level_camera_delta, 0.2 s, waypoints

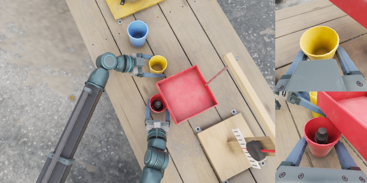R 80 902 160, 8 47 88, 100 0 -9, 62. L 92 905 312, 87 48 8, 9 0 -100, 63. Camera 939, 0 97 22, 100 0 0

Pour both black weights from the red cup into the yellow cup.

R497495465499500501492 L500500500500500501493
